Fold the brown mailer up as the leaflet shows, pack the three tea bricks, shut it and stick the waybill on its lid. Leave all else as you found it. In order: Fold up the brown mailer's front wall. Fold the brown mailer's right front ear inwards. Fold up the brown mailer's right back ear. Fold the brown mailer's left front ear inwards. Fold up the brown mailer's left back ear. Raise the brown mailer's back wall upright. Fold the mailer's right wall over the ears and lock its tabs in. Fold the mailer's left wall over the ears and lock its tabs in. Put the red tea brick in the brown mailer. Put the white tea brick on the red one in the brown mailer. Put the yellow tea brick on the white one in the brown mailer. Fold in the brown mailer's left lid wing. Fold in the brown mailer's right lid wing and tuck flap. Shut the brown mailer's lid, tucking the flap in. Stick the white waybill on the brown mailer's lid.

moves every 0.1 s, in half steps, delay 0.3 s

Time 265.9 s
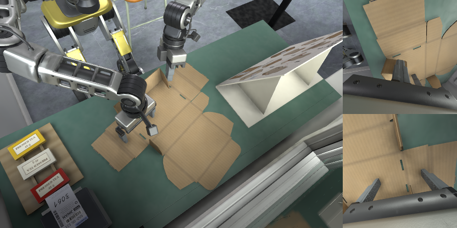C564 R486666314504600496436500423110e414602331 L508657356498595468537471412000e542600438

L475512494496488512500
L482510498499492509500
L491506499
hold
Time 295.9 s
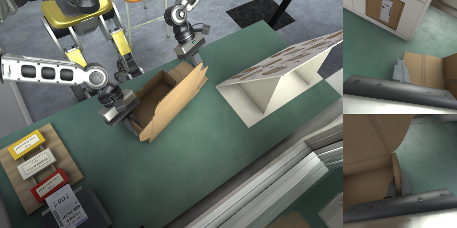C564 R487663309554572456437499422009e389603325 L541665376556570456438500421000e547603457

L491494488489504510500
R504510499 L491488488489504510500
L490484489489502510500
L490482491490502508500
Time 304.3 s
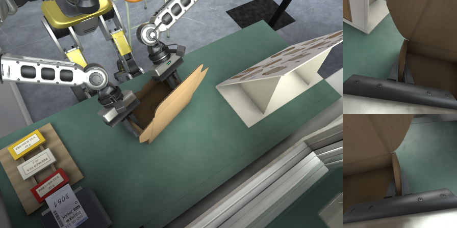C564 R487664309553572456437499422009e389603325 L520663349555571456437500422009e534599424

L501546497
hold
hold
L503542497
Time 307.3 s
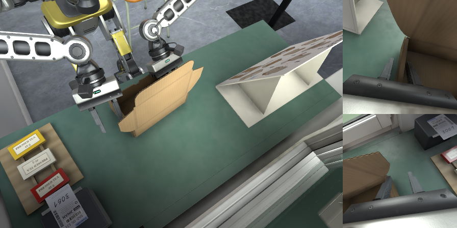C564 R470644304532575442410505457043e382592328 L517663349546572448425500434034e537598428

R474496475506534500500 L471410536500500500500e495444527
R474496475506534500500 L479408535507500506490e499448537
R474498475507536502500 L490422536512500517500e505460547
R474498475507536502504 L495436538518502525489
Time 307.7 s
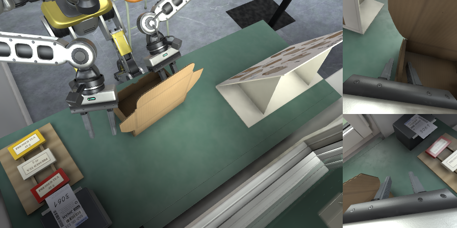C564 R464644298515578440402506483047e384591328 L514657353546572447425500434031e537595430

R474498475504536501500 L497444539521502529500
R474498475504536501500 L499446539523502528490
R475498477506534500500 L499448539523502528500
R475498477506534500504 L498452535520502527500
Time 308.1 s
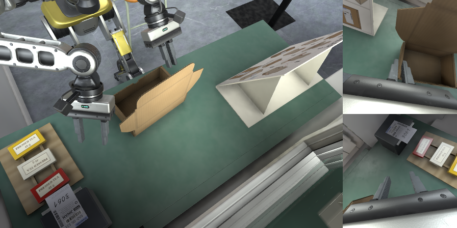C564 R459643293499581442401506510051e387591328 L510640362537580453424497435010e538586440

R473498478507536502500 L497470522512500517500
R475498477507536502500 L500490506505500507500
R475498477506536500500
R475496479506536500504
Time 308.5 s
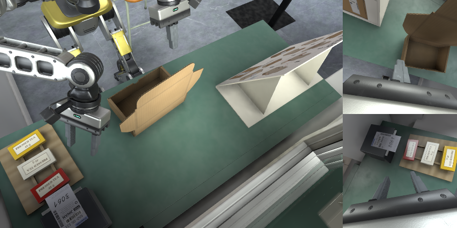C564 R453642288484584448407505537055e391591328 L510629370518593467424492435000e539584448

R475496479506534500500 L500500500
R478498480506532500500
R487498488503520501500
hold
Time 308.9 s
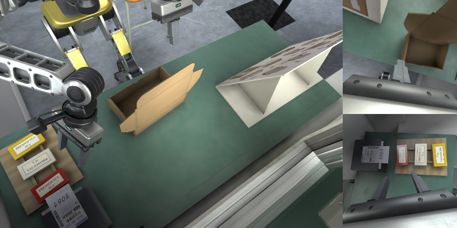C564 R447641283470586459421502561059e395592328 L510628371515594469424491435000e540584448

R500500500500500500500
hold
hold
hold
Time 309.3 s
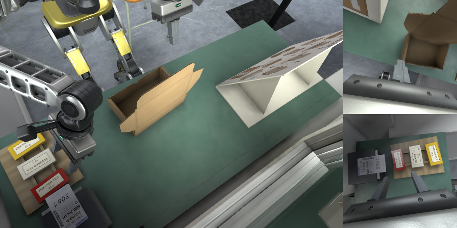C564 R444641280464587466431500573059e398593328 L510628371515594469424491435000e540584448

R498500501 L501500502
hold
hold
hold
R487530488497500497497
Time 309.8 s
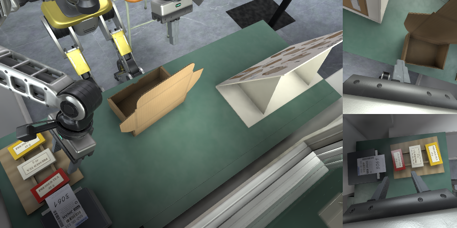C564 R444641280465587467431500572059e398593328 L510628371515594469424491435000e540584449

R472562476494500496500
R466576470494500496500e466524489 L497500499
R470570470494500496500
R476558475497500497500
R484544480 L500500500
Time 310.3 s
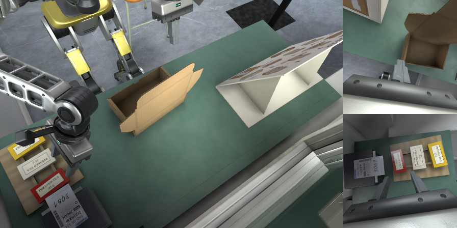C564 R441647278466587465431502572056e394596327 L510628371515594469424491435000e540584449

R492522490
hold
R500500500
R500500500500500500479
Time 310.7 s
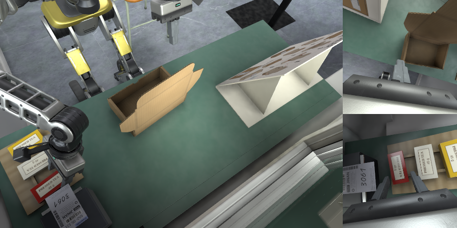C564 R436660272468587463431506572056e390601325 L510627371515594469424491435000e540584449

hold
hold
hold
hold
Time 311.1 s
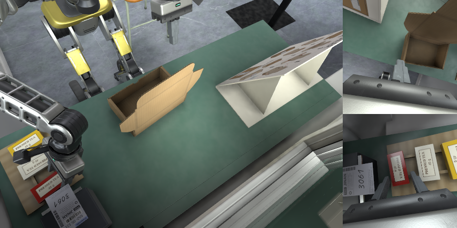C564 R435661272468587462431506572046e390601325 L510627371516594469424491435000e540584449

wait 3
R510458511
R522418526500496500500
R535412545500488500500
R540434556501478502500
R541456560501470502500
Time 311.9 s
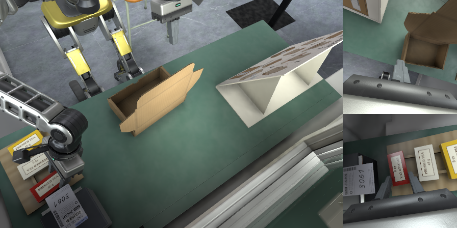C564 R436658272468587463431506572045e390600325 L510628371516594469424491435000e540584449

R541474560501466502500
R538486558501464502500
R538490557501462502500
R538490557501462502500
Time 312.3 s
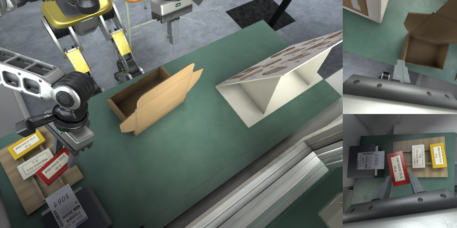C564 R444643284474587458421505561045e390592328 L510627371515594469425491435000e540584449

R538490557501462502500
R538492557501464502500
R538492558503464501500e507486506
R538492558503462501500e509484507
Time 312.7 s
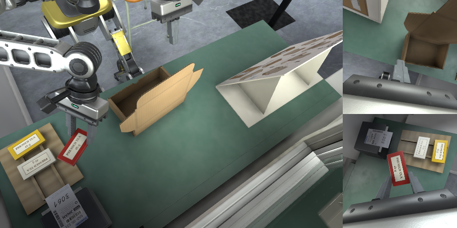C564 R453640296485586452407504536045e389589329 L510627371515594469424491435000e540584449

R538490558500462500500
R538490558501464502500
R538492558501464502500
R539492560501462502500
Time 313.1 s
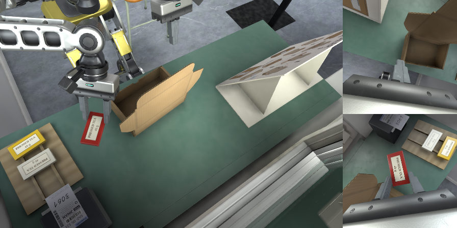C564 R461638309498587450400503508045e390586330 L510627371515594469424491435000e540584449

R538490558501462502500
R539490560500464500500
R537492561500464500500
R537492561501462502500
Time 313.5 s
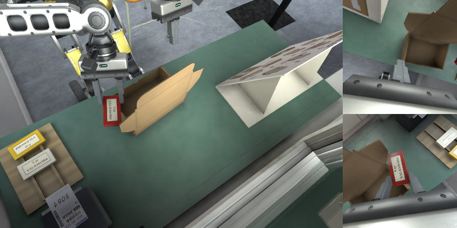C564 R469636322511587452402501480045e393585331 L510627371516594469424491435000e540584449

R538498558501462502500
R545514552501464502500
R546534539501468502500e533512503
R542562510500478500500e531526497
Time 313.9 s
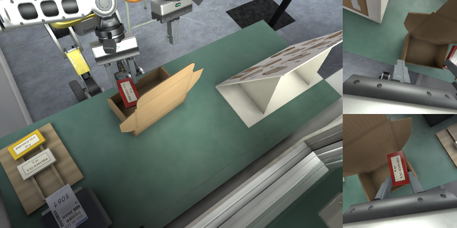C564 R478634336523587457412500453045e398584332 L510627371516594469425491435000e540584449

R532582484e526540490
R518576480
R507558491
R501550497500500500500
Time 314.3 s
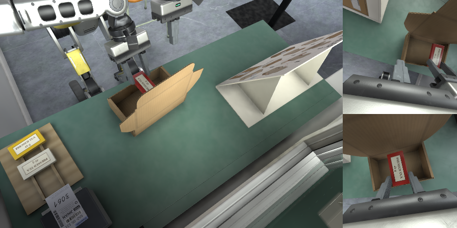C564 R487642343531587463425499434045e405587333 L510627371516594469425491435000e540584449

R501548497
R501542496
R501532497
R501524497
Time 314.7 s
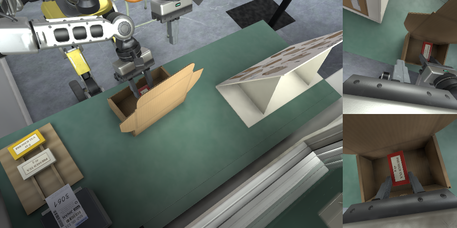C564 R490656341532588464425500434045e408594331 L510627371516594469424491435000e540584449

R501518497
R500512500
R500506500500500500515
hold
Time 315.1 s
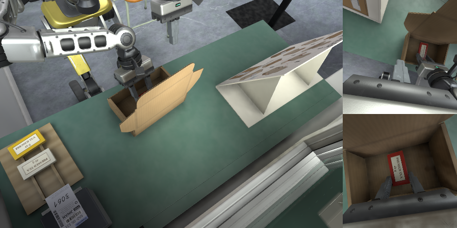C564 R490663340532588464425500434045e409598330 L510627371515594469424491435000e540584449

hold
hold
hold
hold
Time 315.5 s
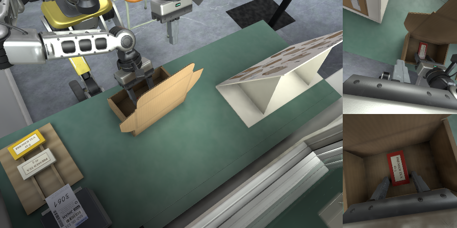C564 R490665340532587464425500434060e410599330 L510628371515594469424491435000e540584449

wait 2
R504456494
R509412490
R506392493
R499396498500500500503
R484400508500502500500
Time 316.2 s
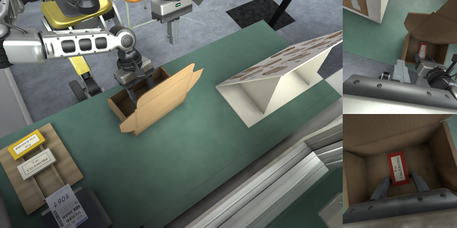C564 R491661340532587464425500434060e409597330 L510628371515594469425491435000e540584449

R468410516500508500500e473450514
R453440500500520500500e469462509
R444472476500532500500e467480502
R445494460501538502500e470492498
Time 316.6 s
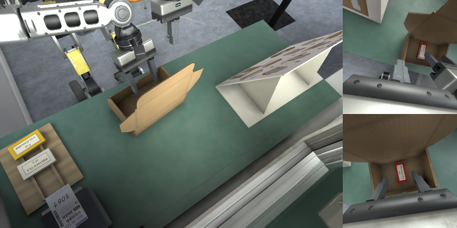C564 R490638339532587463425500434063e405587333 L510628371515594469424491435000e540584449

R448500457501538502500e471496498
R450506457500538500500
R449508455500538500500
R451510454500538500500
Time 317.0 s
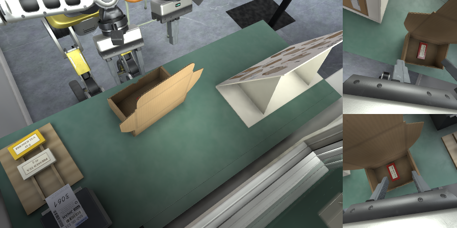C564 R479630336524587457413500451063e398581333 L510628371515594469424491435000e540584449

R451510454500538500500
R451512454500536500500
R451512454501536502500
R452512456501538502500
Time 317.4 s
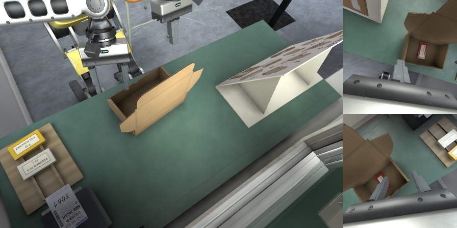C564 R468632326511588453402500478063e392582332 L510627371515594469424491435000e540584449

R452510456498538501500
R452510456498536501500
R452512456500538500500e482504498
R452512456500538500500
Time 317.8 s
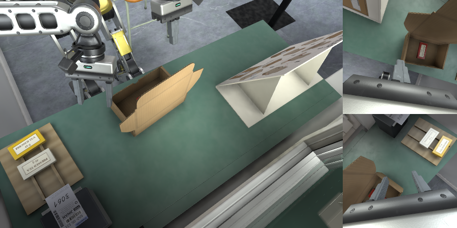C564 R457634316497588452400500506063e388584331 L510627371515594469424491435000e540584449

R452510456500536500500
R453510458500536500500
R451512458500538500500
R453512458500538500500
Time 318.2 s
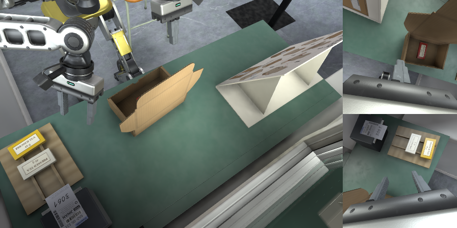C564 R447636306483588455406500534063e384586330 L510627371515594469424491435000e540584449

R453512458500536500500
R453510458498536501500
R456508461499534503500
R472506476501522502500
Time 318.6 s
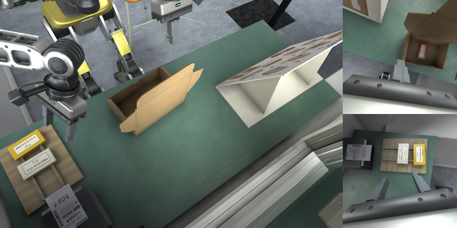C564 R436639297471588461420500559063e380589329 L510627371515594469424491435000e540584449

hold
hold
hold
hold
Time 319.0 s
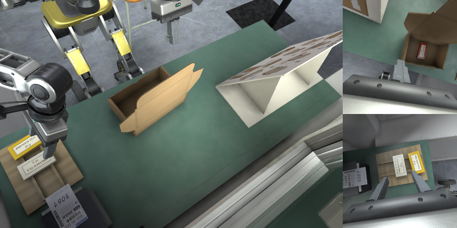C564 R428641289463587469435499576063e379591328 L510628371515594469424491435000e540584449

hold
R488530490
R475562477499502498500
R469578473e480530492
R470572475e485524495
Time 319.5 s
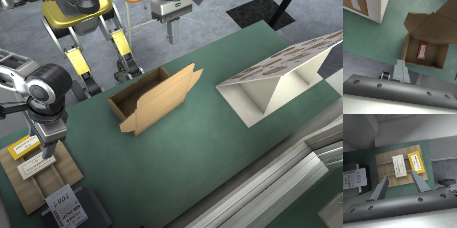C564 R427641289463587469435500576063e379591328 L510627371515594469424491435000e540584449

R475558479
R481544483
R488526491
hold
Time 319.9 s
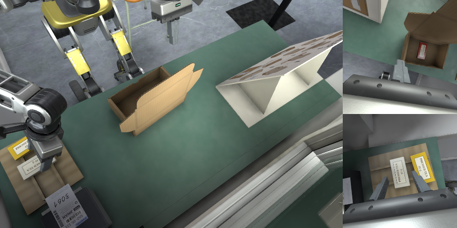C564 R421657283463588469436500577063e376596327 L510628371515594469424491435000e540584449

hold
R501500502500500500472
hold
hold
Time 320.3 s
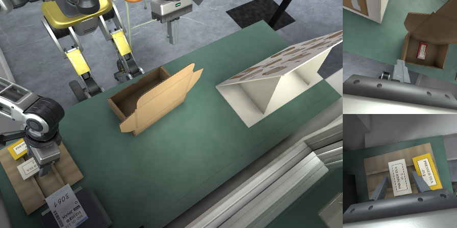C564 R419662281463588469436500577063e374599326 L510627371515594469424491435000e540584449

hold
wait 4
R512458509
R526420518500498500500
R541412532500490500500
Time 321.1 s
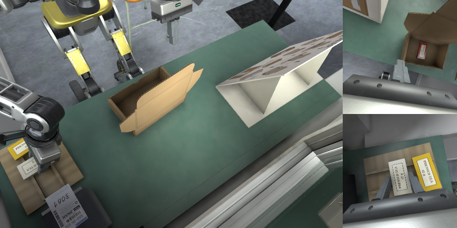C564 R419662282463588469436500577045e374599326 L510627371516594469424491435000e540584449

R549432542501480502500
R553454545501472502500
R553474545500466500500
R552486543500464500500
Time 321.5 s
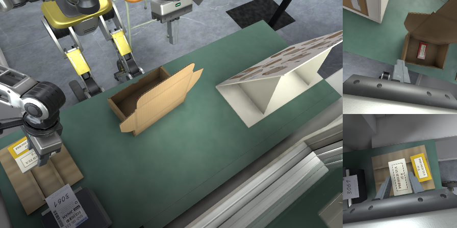C564 R424649286464588468434500575045e376594328 L510627371516594469424491435000e540584449

R551490541500464500500
R551490541500464500500e515482505
R549490542500464500500
R550492543500464500500
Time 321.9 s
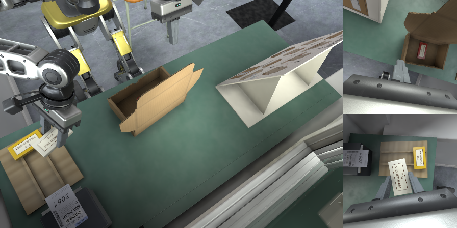C564 R435642295472587460418500557045e379590329 L510627371516594469424491435000e540584449

R550492543502464499500
R550492543502464499500
R550492543500464500500
R550492543500464500500
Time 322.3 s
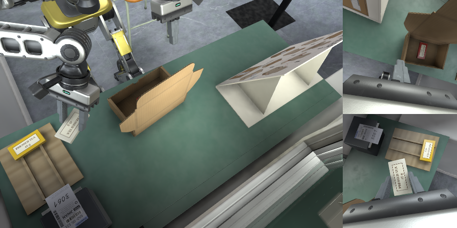C564 R446640305484587454405500532045e383587330 L510627371516594469425491435000e540584449

R552492543500464500500
R550492543500464500500
R550490543500464500500
R550490543502464499500e522490507
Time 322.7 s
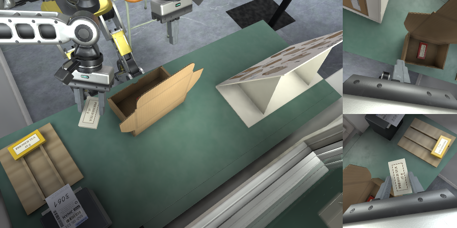C564 R457638314497587451400500505045e387585330 L510628371515594469425491435000e540584449

R551492545502464499500
R551490545499464498500
R551492545499464498500
R551494545500464500500
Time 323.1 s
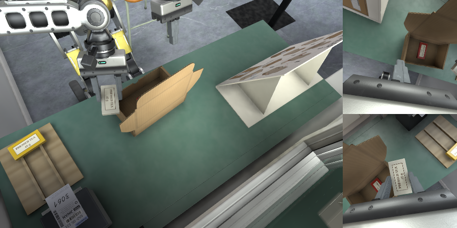C564 R468636324510588453403499478045e393584331 L510628371516594469425491435000e540584449

R552498543500464500500
R555514535500466500500
R556536524500468500500
R548564502502480499500
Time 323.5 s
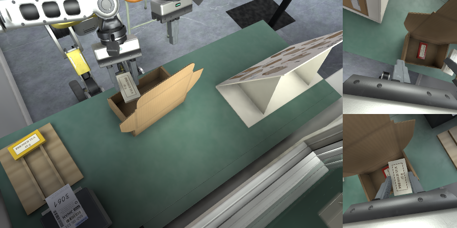C564 R479634334523587457412500452045e399583333 L510627371516594469425491435000e540584449

R534580481
R518576480499498498500e516532492
R507560489
R503550497
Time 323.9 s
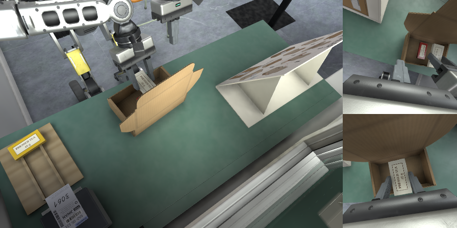C564 R491642339531588464425499434045e407588332 L510627371516594469425491435000e540584449

R503548497
R501538497
R499526498
hold
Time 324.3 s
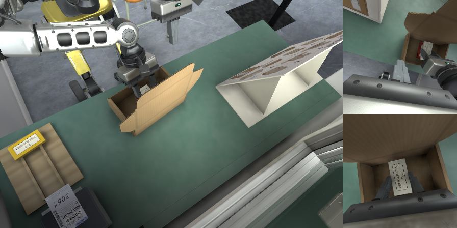C564 R494656336532587464426500433045e410595331 L510627371516594469424491435000e540584449

R500504500500500500515
hold
R500500500
hold
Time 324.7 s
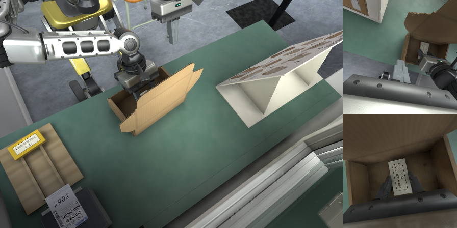C564 R494662336532587464426500433045e410598330 L510628371515594469424491435000e540584449

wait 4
R497454503
R494408507500502500500
R490390514
R482396520503502501503
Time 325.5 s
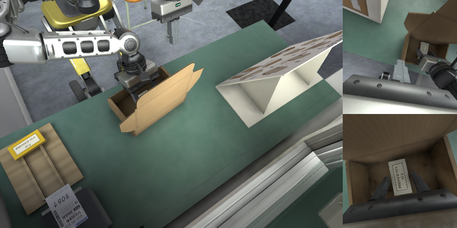C564 R494661336532588464426500433060e410598330 L510628371515594469425491435000e540584449

R464408519501508502500
R448426515500516500500
R440456499500526500500e460466508
R436482481500534500500
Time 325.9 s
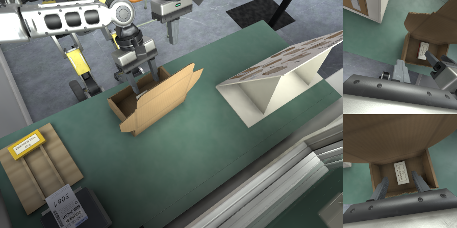C564 R490638339532588464424500435063e407588332 L510628371515594469425491435000e540584449

R436498470500538500500
R439504467501540502500
R439510467501540502500
R441512466500538500500
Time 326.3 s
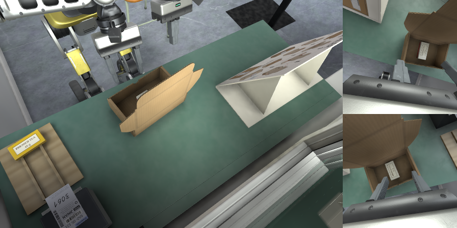C564 R477630338524587458412500452063e398581334 L510628371515594469424491435000e540584449

R441512466500538500500
R441512466501538502500
R441512466501538502500
R441512466498538501500e470502498
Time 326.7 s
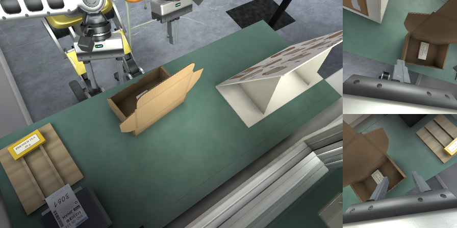C564 R464632330510588453402501480063e391581333 L510627371515594469424491435000e540584449

R442510468498538501500e470502500
R442510468500538500500e470506498
R442512468501540502500
R442512468501540502500
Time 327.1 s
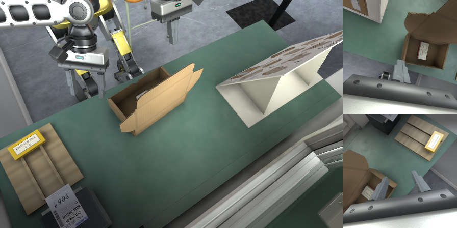C564 R451634323496587452400500509063e384582332 L510627371515594469424491435000e540584449

R440514469500538500500
R440512469500538500500
R442512470500538500500
R444512469500538500500
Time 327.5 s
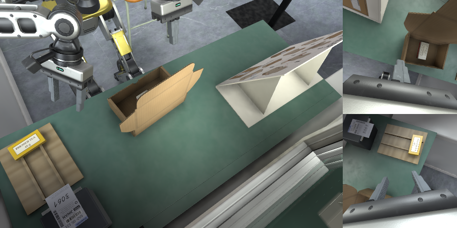C564 R438637316482588456407500538063e377584331 L510628371515594469425491435000e540584449

R442512470501538502500
R445510473501536502500
R467506484498522501500
R489502493
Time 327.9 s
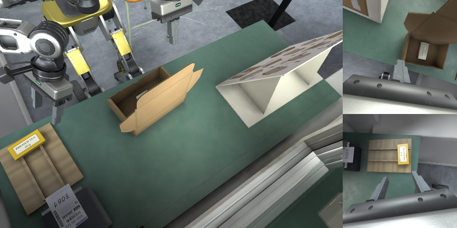C564 R425640309470588463422500563063e370588331 L510627371515594469424491435000e540584449

hold
hold
R484530487e487510500
R470560470e474524499
R463574462e471532498
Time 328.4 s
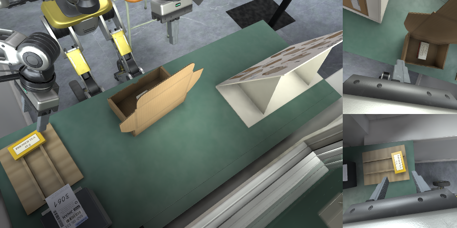C564 R419641306465587467431500573063e367590331 L510627371515594469425491435000e540584449

R464570466500498500500
R471560472
R478548480
R490528489500500500500
